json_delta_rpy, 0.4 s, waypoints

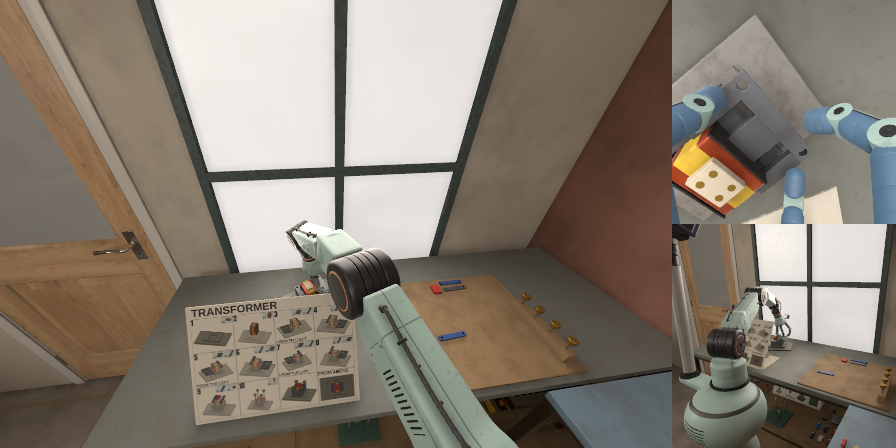R 666 168 92, 11 -26 -96, -69 -71 11, 70, tips 0 -55 147, 21 13 143, -37 33 146. Base. Camera 57 199 734, 84 -11 -53, -13 -99 0

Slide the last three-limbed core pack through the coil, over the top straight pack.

{"arm": {"position": {"x": -4.3, "y": 8.6, "z": 1.0}, "rotation": {"roll": 0.1, "pitch": 0.0, "yaw": 0.1}, "grip": 0.39, "thumb": {"thumb_x": 0.0, "thumb_y": 16.4, "thumb_z": -1.2}, "index": {"index_x": -0.3, "index_y": -0.1, "index_z": -0.1}, "middle": {"middle_x": 13.2, "middle_y": -19.5, "middle_z": -3.8}}, "base": {"forward": 0.0, "left": 0.1, "turn_left": 0.0}}
